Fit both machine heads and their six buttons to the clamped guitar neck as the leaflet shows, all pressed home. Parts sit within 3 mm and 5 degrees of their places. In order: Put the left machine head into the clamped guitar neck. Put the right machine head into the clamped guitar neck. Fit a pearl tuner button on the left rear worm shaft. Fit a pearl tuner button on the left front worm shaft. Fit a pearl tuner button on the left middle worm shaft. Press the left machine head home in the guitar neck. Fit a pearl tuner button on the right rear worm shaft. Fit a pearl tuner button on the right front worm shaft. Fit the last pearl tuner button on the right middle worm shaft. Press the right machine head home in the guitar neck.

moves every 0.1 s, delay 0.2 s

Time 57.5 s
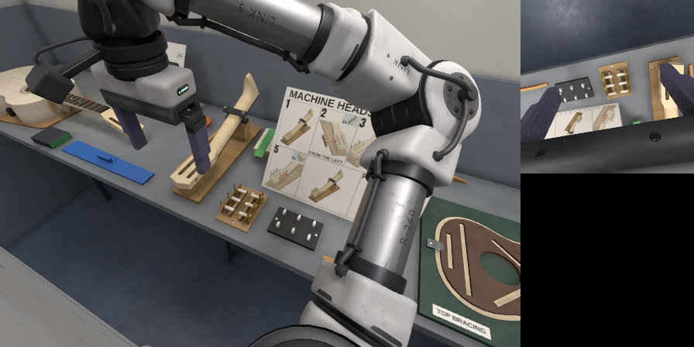C545 R465561314500600501410500544110e548540311

hold
R501506505500505500500
R503515512500513500497
R505528523500524500500
R507539533500534500495
R508548540500541500500
R509551543500545500500
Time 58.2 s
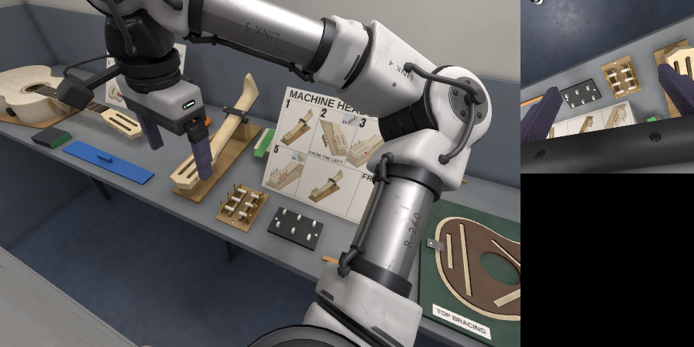C545 R467569320500600501424500565105e551541310

R509552544500546500500
R509552544500546501496
R508553543500544501500
R508553541500542500500
R507551535501536499500
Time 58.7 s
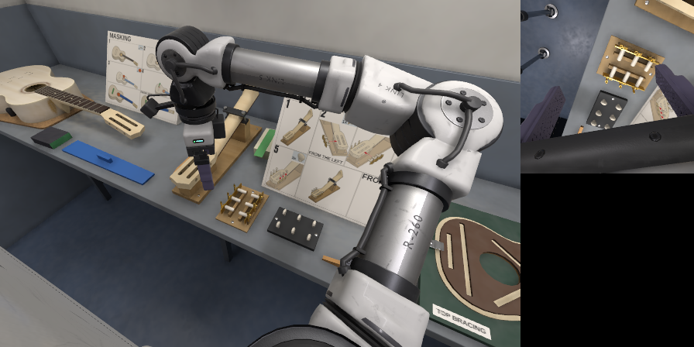C545 R471593340501600500485500599101e556545309

R505550528501529500500
R503544518501519500500
R501536509500510500500
R499524503
R499514501
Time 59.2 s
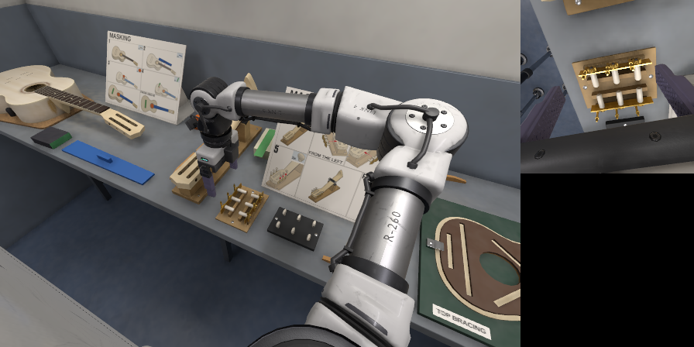C545 R475618357500600500542500591101e554553313

R500506500501500500500
R500504500
hold
R500501500
hold
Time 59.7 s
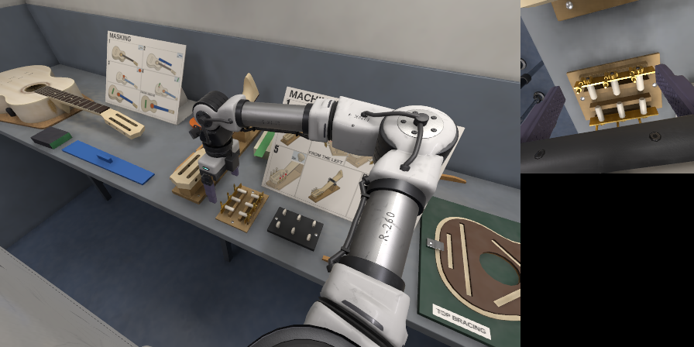C545 R475626358501600500545500590101e554556315

hold
R500501500
R500508500
R500516501500500500497
R500522501
R501524501501500500500
R502520499
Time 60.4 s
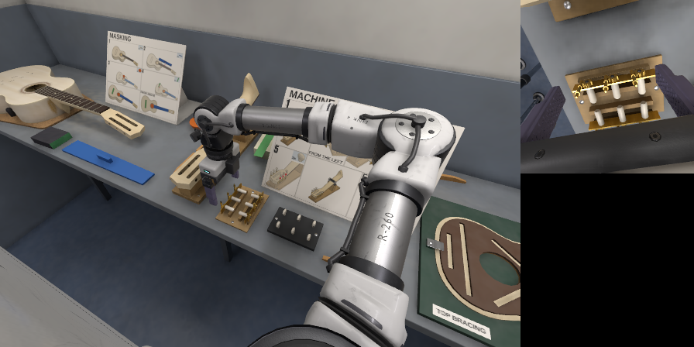C545 R475629358500600500544500590101e554558315

R504513499
R503506499
hold
hold
R500500500500500500480
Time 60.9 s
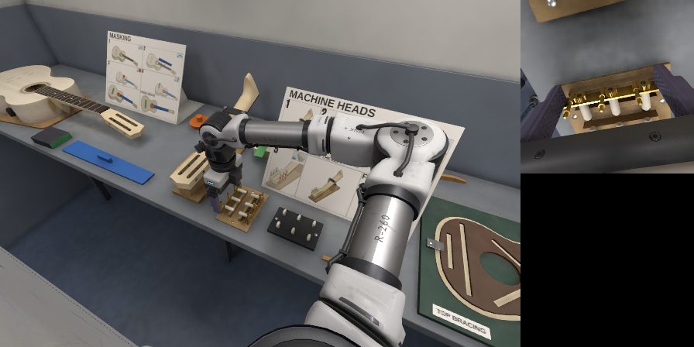C545 R477637358501600501544499590098e555562316

hold
hold
hold
hold
hold
hold
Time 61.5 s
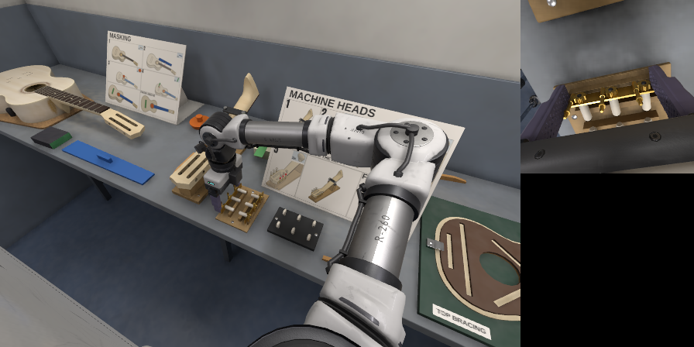C545 R477638358501600501544499590088e555562316

hold
R500489500
R498476501
R491464506
R481460512
R467466520
R456475526
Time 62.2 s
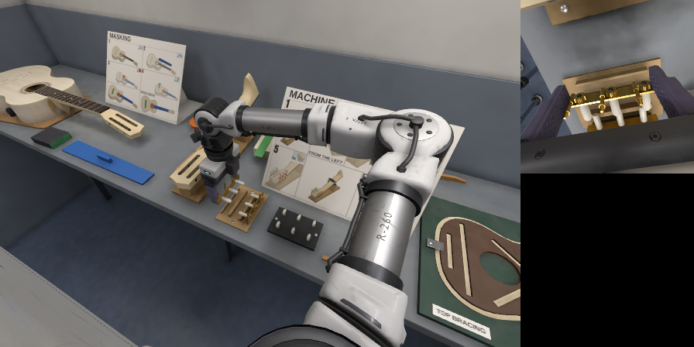C545 R474627359500600501545499590088e554558315

R449486530
R446492531
R445496532500500500500
R446499531
R452509528
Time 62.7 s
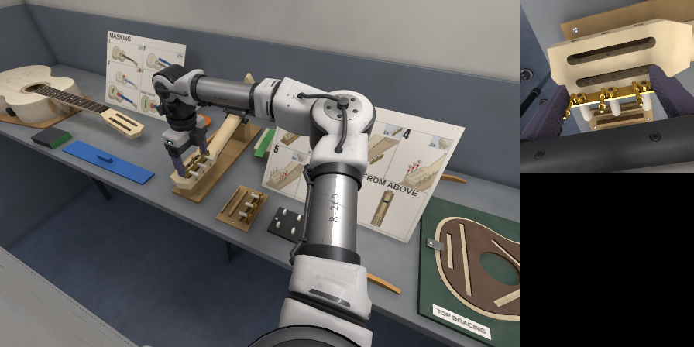C545 R450617373500600501544499590088e530556325

R462519522
R479525513
R494525505
R503516501
R504506498
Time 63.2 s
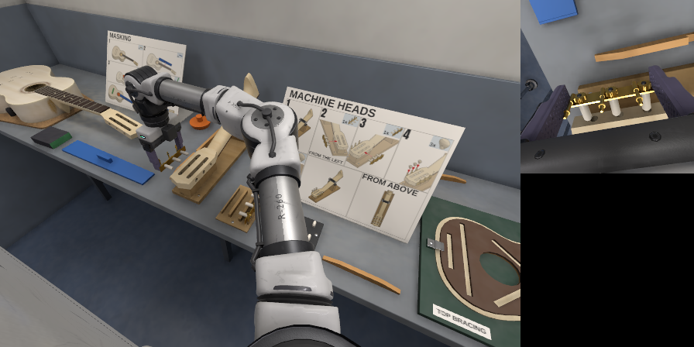C545 R431623384500600501544499590088e504563330

R504500498
R503500499
R502500500
hold
hold
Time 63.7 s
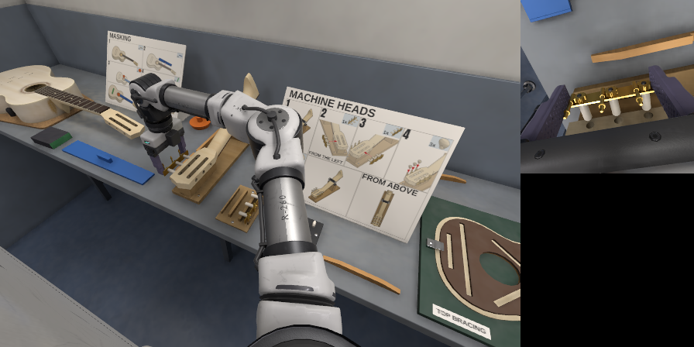C545 R433626384500600501544499590088e506565330

R502498499
R503496499
R505496498
R506498497
R508500496
R509500495
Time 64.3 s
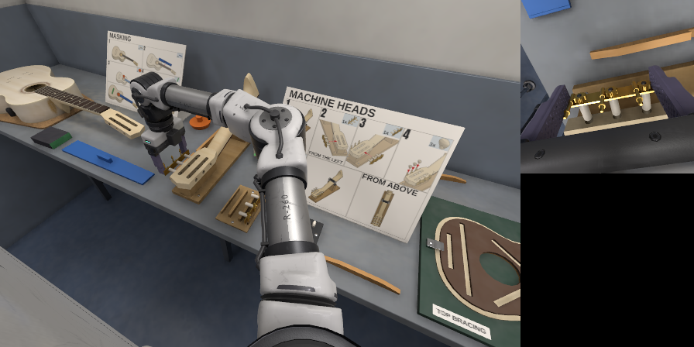C545 R434625383500600501544499590088e508564330

R510499495
R510499495
R509499496
R508500496500500500510
R506500497500500500509
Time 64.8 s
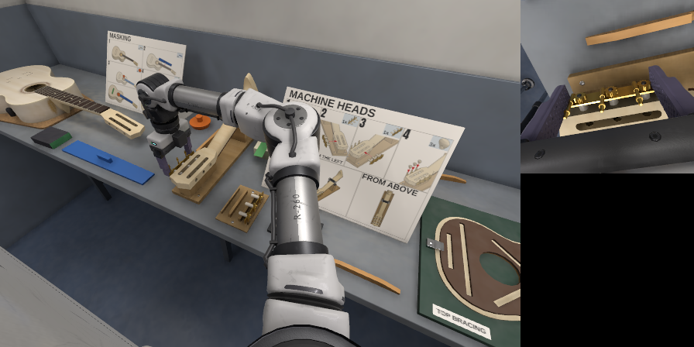C545 R439625381500600501544499590088e514563330

R504500498
R506500497
R507500497
R508500497
R509500497
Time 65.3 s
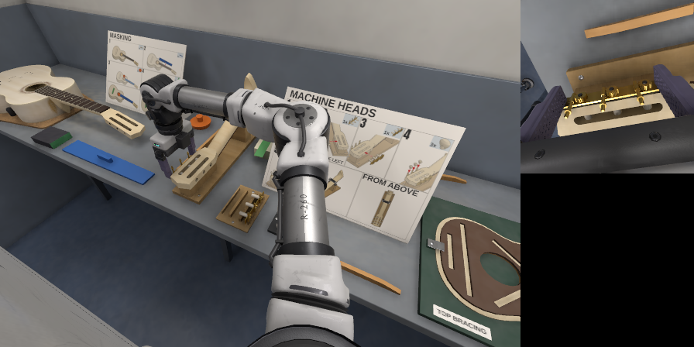C545 R441625380499600502544499590098e517562329

R509500496
hold
R505500498
R502500500
R499500502
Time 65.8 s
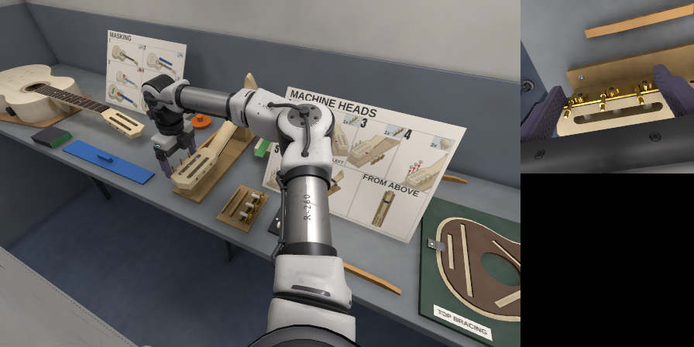C545 R441625379498600503544499590098e519562329

R497500503
R496500503
hold
R498500500
hold
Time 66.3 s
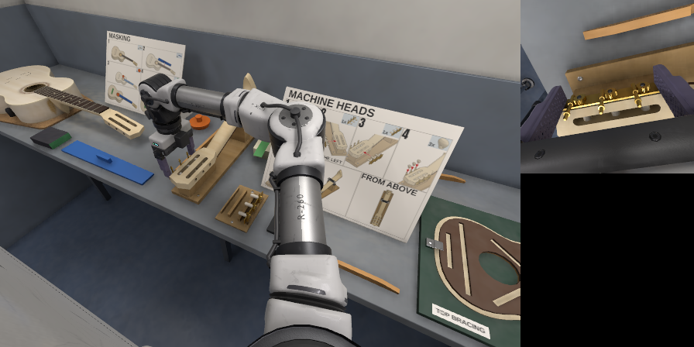C545 R440625381500600501545499589097e515563330

hold
hold
R499490501500500500503
R500479500500500500507
R508469496
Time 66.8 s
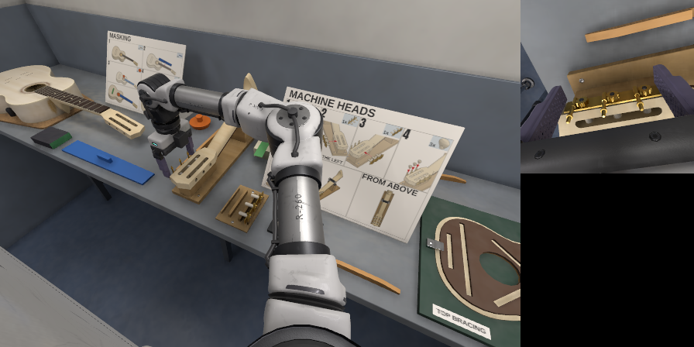C545 R439625381500600501545499590097e514563330

R519469490
R534479482
R545493475
R552503471
R553507470
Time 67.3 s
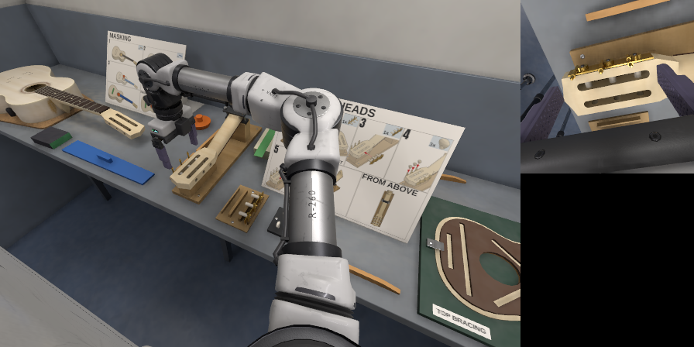C545 R444613378500600502545499590104e522555327

R553508470500500500500
R553508470500500500497
R554509470
R553509470
R549511472
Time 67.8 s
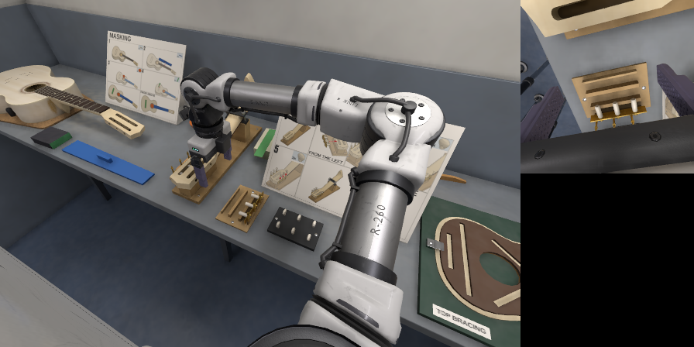C545 R473616361500600502545498589104e551552315

R543512475
R532514482
R520514489
R509512495
R503508498
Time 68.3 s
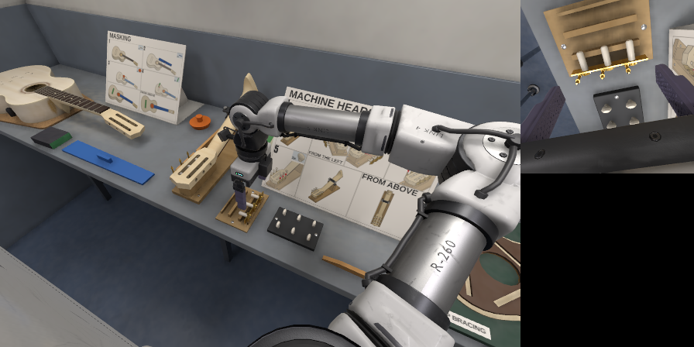C545 R496622348500600501545499590101e572553298

R500505500
R500504500
hold
hold
hold
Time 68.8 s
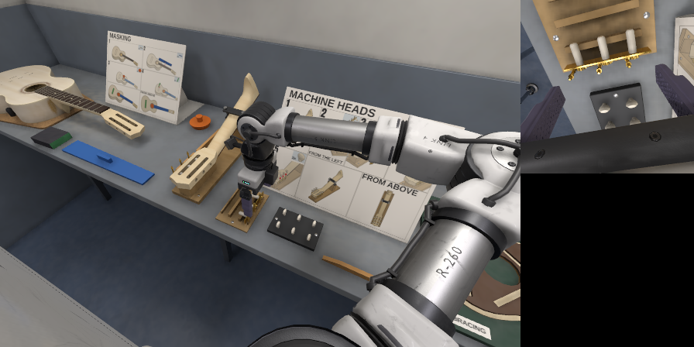C545 R498626347501600501545499590101e573555297

R500508500500500500497
R500516500
R500523499
R499523500
R498520500
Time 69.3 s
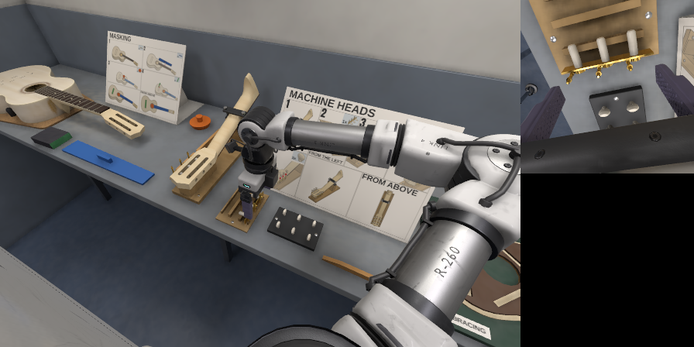C545 R499629346501600501544499590098e574557298

R497513501
R498507501
hold
hold
R500500500500500500480
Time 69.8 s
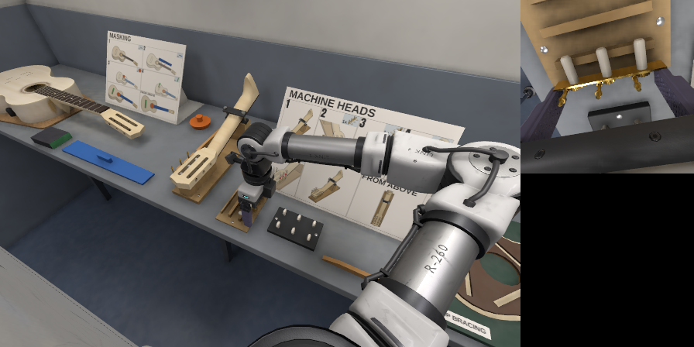C545 R498638347501600501544499590098e573561300

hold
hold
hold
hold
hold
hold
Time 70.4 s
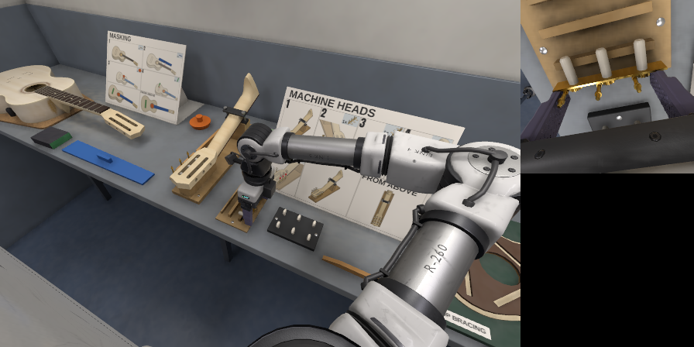C545 R498638347501600501544499590089e573561300

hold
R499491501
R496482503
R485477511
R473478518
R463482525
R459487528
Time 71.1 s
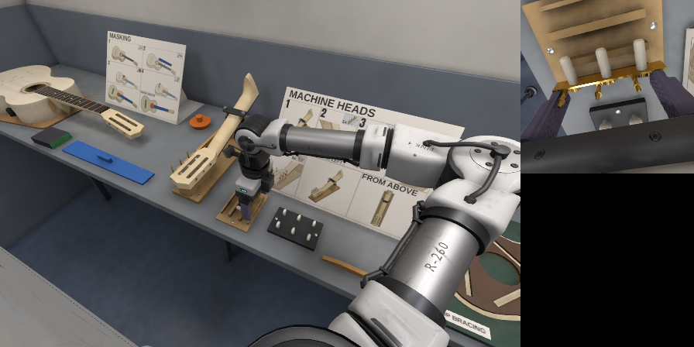C545 R495632349500600501545499590089e571558301

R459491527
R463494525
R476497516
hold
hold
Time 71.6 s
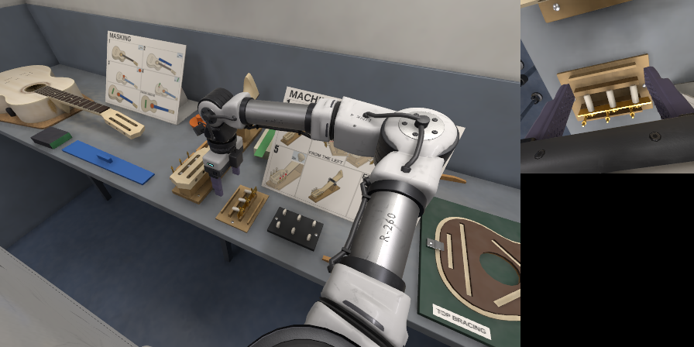C545 R476625362501600501545499590078e553557316

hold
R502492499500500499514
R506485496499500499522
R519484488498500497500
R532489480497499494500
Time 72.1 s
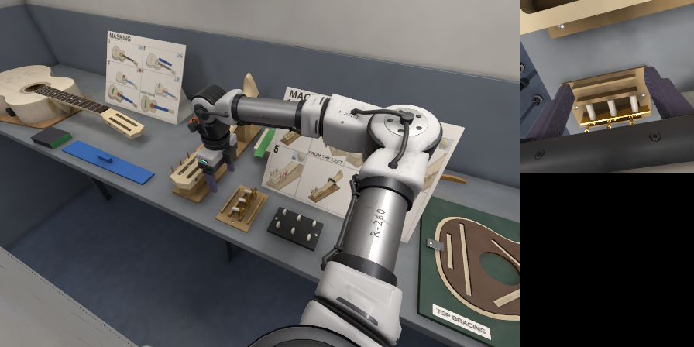C545 R473625363500600501545499590078e551557317

R538496476496499493500
R537502477496499493500
R527509483496500495500
R517511490498500497500
R507511496
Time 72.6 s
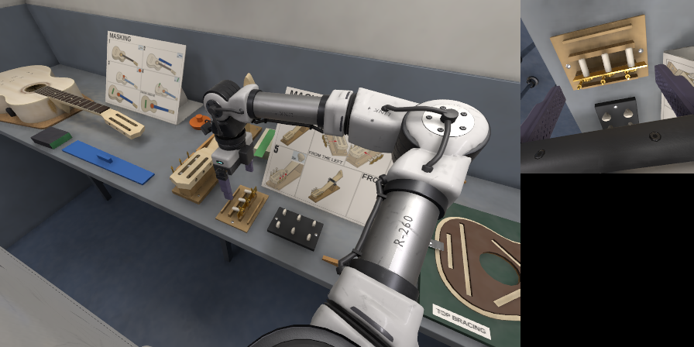C545 R488620354510599496544499590100e559551309

R502508498
R500505499
R500503500
hold
hold
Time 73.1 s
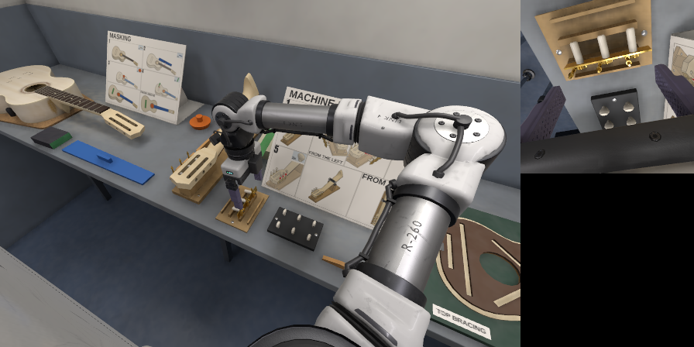C545 R493624351512599494544500590100e562553308

hold
R500508499
R501517499500500499497
R502523498
R503523498
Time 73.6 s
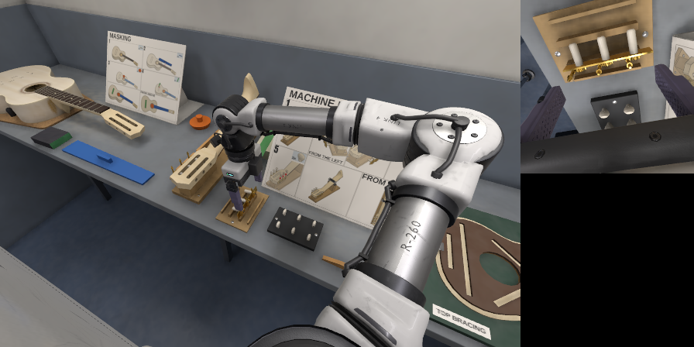C545 R493627351513599494544500590100e562553308

R501519499
R499514500
R498507501
hold
hold
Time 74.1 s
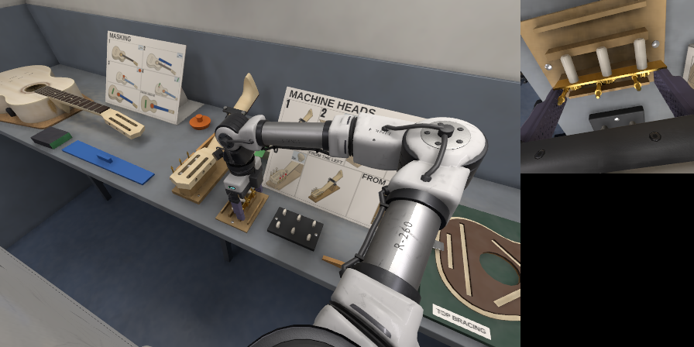C545 R493636351513599494544499590097e562558310

R500500500500500500481
hold
hold
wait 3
R499490501
R495480504501500501500
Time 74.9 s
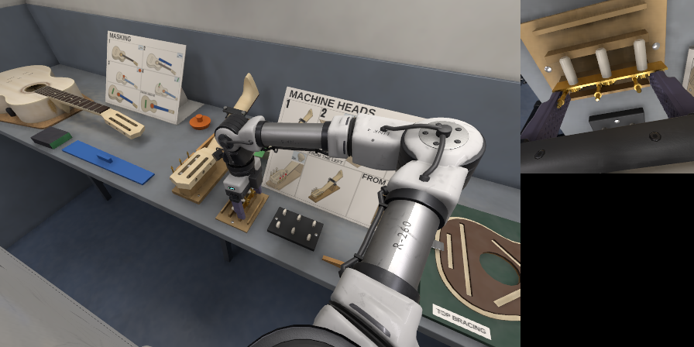C545 R493637351513599494544499590088e561558310

R481476513502500504500
R466478521503501507500
R457484527504501508500
R457490527504501508500
R465496521503500506500
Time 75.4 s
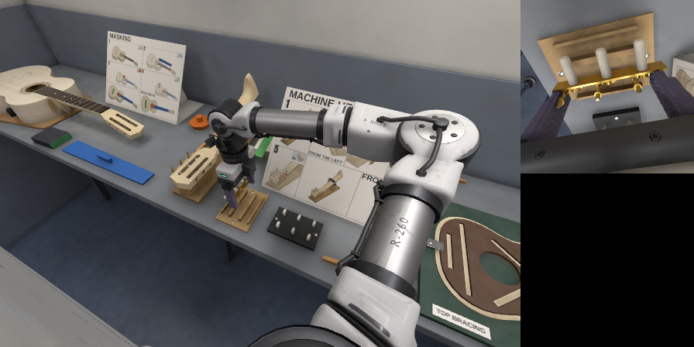C545 R486628356508600497544499590088e558556312

R474500514502500503500
R485502508
R492501504
R497500502
R498500501
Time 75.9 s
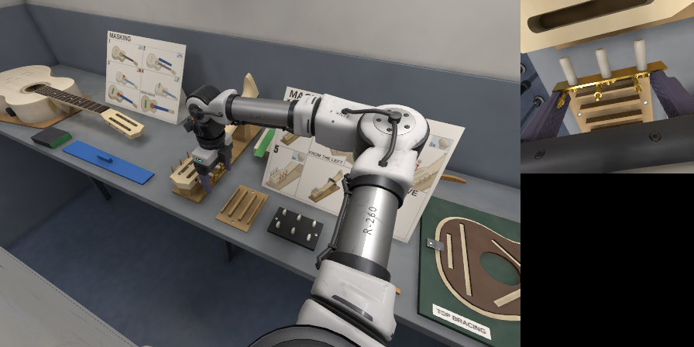C545 R470626365500600501545499590088e547558319

hold
hold
hold
R497500502
R493500503
R491500504
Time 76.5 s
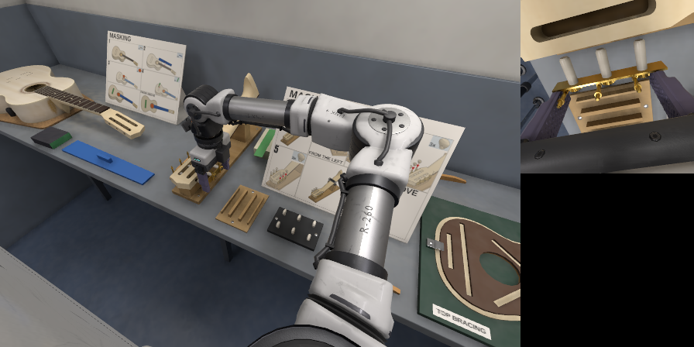C545 R469626366500600501545499589088e546558320

R491500504
R490500505
R488500506
R489500506
R490500505500500500510
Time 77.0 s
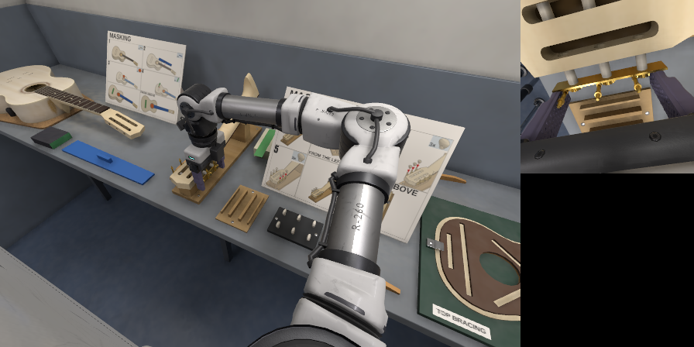C545 R464626368500600501545499590088e542559322

R494500503500500500509
R495500502
R494500503
R493500504
R492500504
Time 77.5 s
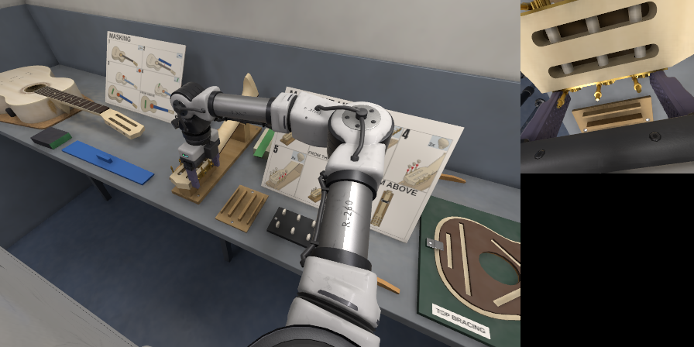C545 R461626370501600501545499589088e538560324

R491500504
hold
hold
R494500503
R498500501
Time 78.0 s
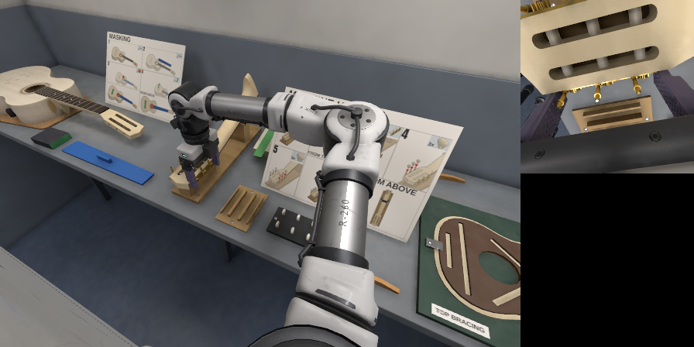C545 R460626370502600500545499590097e536560324

R501500499
R503499498501500502500
R504499498
hold
hold
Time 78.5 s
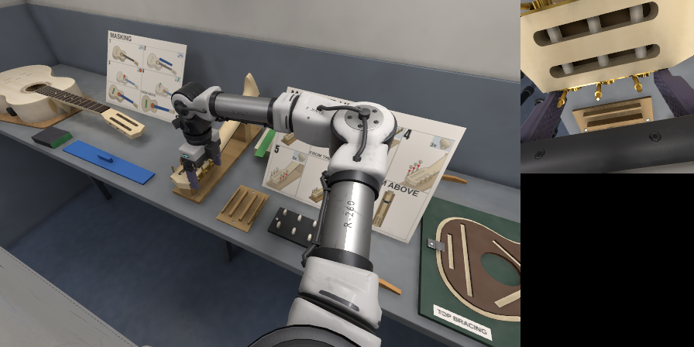C545 R462626369500600501545499590097e539559323

hold
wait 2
R507492496500496500509
R517485492500489500500
R533486486501476500500
R547493480500463500500
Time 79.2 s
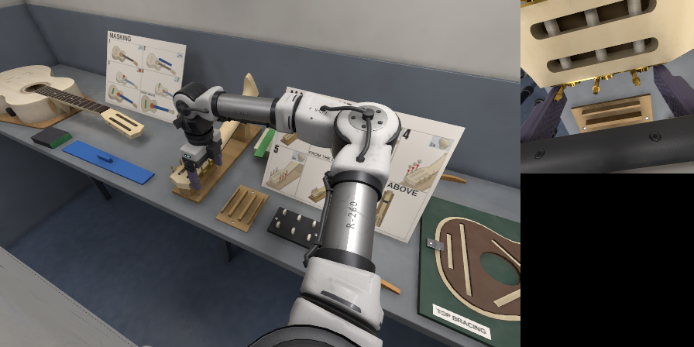C545 R463625368500600501543499590097e541559322

R556500476500454500500
R559504474500450500500
R559507474500449500500
R559507474500449499470
R557508475500451499500
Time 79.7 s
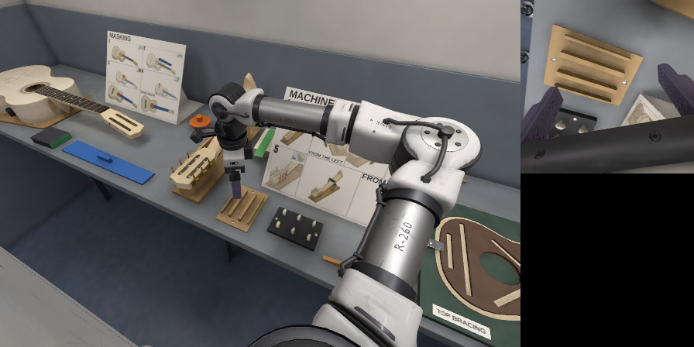C545 R486622358500600502479498598106e563559309

R552510477499455499460
R539513483499466499460
R524514489500478499460
R511512495500490500460
R504508498500497500460
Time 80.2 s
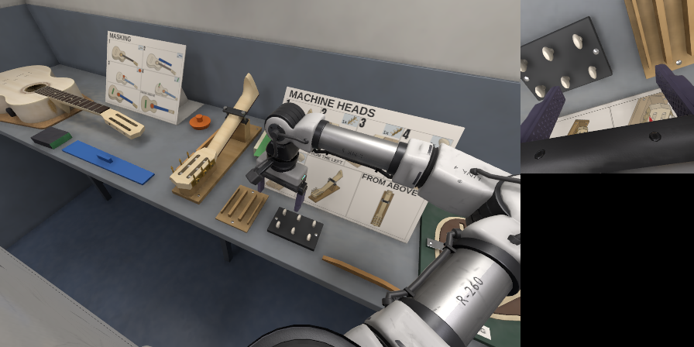C545 R513627346500600501415500553094e583566288

R501505500499500500461
R500504500
hold
hold
hold
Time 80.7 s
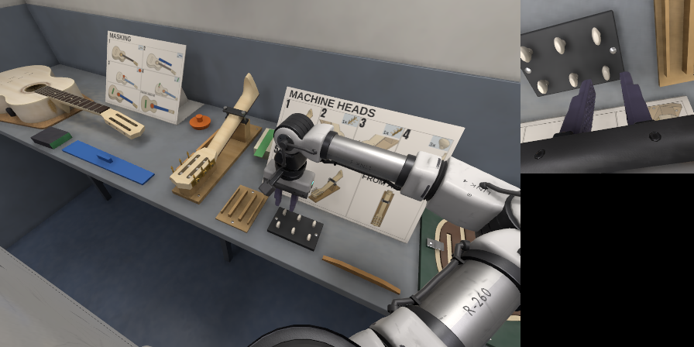C545 R516631345500600501411500545026e585569285

R500507500500500500495
R500515499500500500491
R500519499
R500517499
R500511499
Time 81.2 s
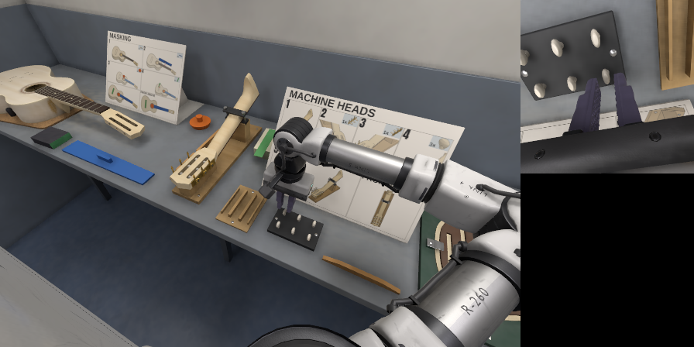C545 R516634344500600501411500545017e585570285

hold
hold
R500499500500500500483
hold
hold
hold
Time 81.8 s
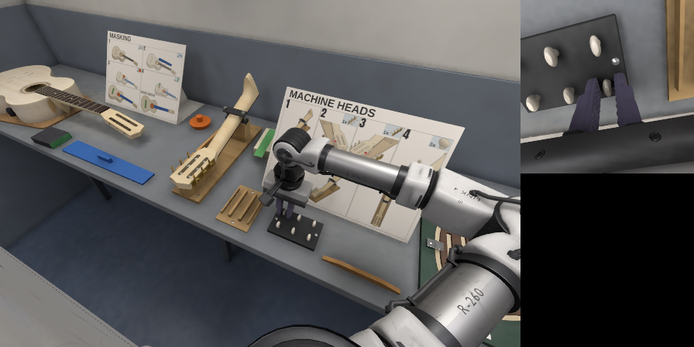C545 R516639344500600501411500545017e585572285

hold
hold
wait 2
R497490502500502500500
R491479505500505500500
R475473514500514500500
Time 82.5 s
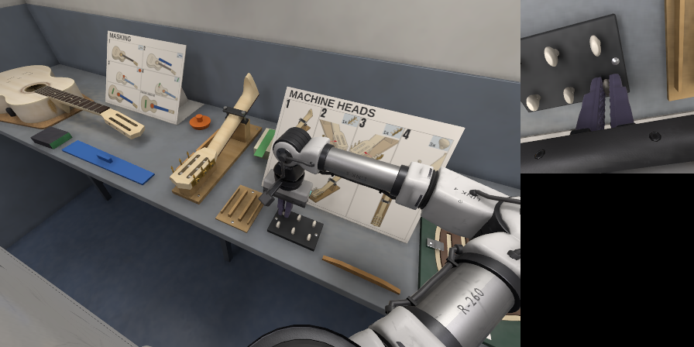C545 R516639344500600500411500545008e585572285

R462474522500524500500
R451477528500531500500
R446479530500534500500
R444481531500535500500
R444482532501535500500
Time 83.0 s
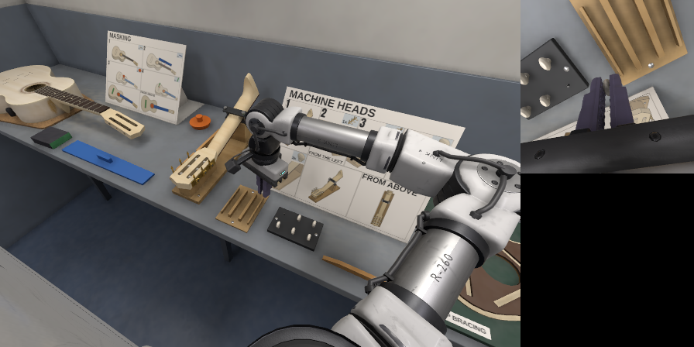C545 R499626354501600501433500574008e575565298

R444482532501535500500
R444481532501535500500
R445481532501535501500
R445482532501535501500
R447486531500534500500
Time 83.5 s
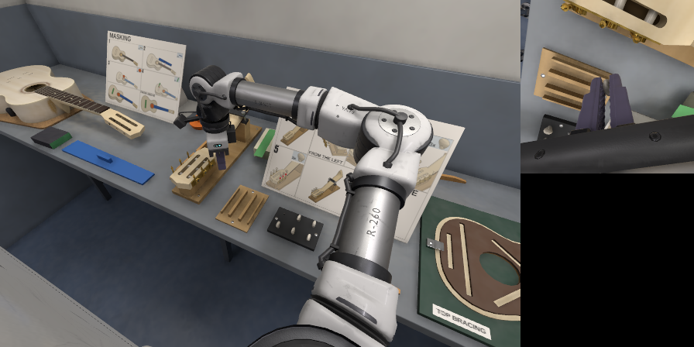C545 R470616371501600501489499599008e548558318

R451490528500531500500
R464499521501524500500
R477507514501515500500
R490511507501507500500
R497509503
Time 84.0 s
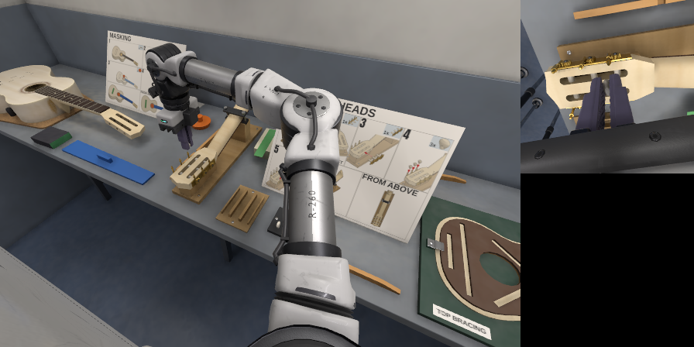C545 R447610384500600501540499592008e519556327

R501506501
hold
R501502500
hold
hold
